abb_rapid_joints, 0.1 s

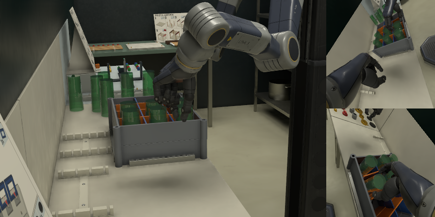R joints -16 27 -45 87 5 -72 23, 406 152 141, 1 -1 -100, 77 64 0, 60, tips 15 9 124, 24 84 125, 7 84 125, -10 41 66, -21 40 59. L joints 53 49 -16 56 51 -109 -93, 465 456 192, 0 0 -100, -42 91 0, 5, tips 15 -32 124, 16 -61 125, 6 -43 74, -10 -40 66, -21 -39 60. Torso joints 722. Base. Camera 653 1382 475, -15 -95 -27, -99 17 -3
T_ROB_R: MoveAbsJ [-16.1,27.2,-45.0,86.7,4.6,-71.6,23.4], vmax, fine, tool0;
T_ROB_R: g_MoveTo 59.7;
T_ROB_R: Set_thumb [15.0,9.4,124.4];
T_ROB_R: Set_index [24.3,84.0,125.3];
T_ROB_R: Set_middle [6.6,84.1,125.4];
T_ROB_R: Set_ring [-10.1,40.5,66.0];
T_ROB_R: Set_little [-21.1,39.6,59.1];
T_ROB_L: MoveAbsJ [53.3,48.9,-16.3,56.1,50.9,-109.3,-93.3], vmax, fine, tool0;
T_ROB_L: g_MoveTo 5.4;
T_ROB_L: Set_thumb [15.1,-32.0,123.7];
T_ROB_L: Set_index [15.8,-61.4,125.1];
T_ROB_L: Set_middle [6.1,-43.5,73.9];
T_ROB_L: Set_ring [-10.0,-40.4,65.8];
T_ROB_L: Set_little [-21.4,-38.8,59.6];
Set_torso [722.4];
Set_base [0.0,0.0,0.0];

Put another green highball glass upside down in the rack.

T_ROB_R: MoveAbsJ [-14.2,29.4,-46.1,89.8,6.9,-75.8,23.2], vmax, fine, tool0;
T_ROB_R: g_MoveTo 59.9;
T_ROB_R: Set_thumb [15.1,9.4,124.4];
T_ROB_R: Set_index [24.2,84.2,125.3];
T_ROB_R: Set_middle [6.6,83.9,125.4];
T_ROB_R: Set_little [-20.8,39.6,59.2];
T_ROB_L: g_MoveTo 5.1;
T_ROB_L: Set_thumb [15.1,-31.8,123.7];
T_ROB_L: Set_index [14.9,-60.4,124.9];
T_ROB_L: Set_middle [6.5,-43.5,73.4];
T_ROB_L: Set_ring [-10.0,-40.3,65.8];
T_ROB_L: Set_little [-21.4,-38.9,59.2];
Set_base [0.1,0.0,0.0];
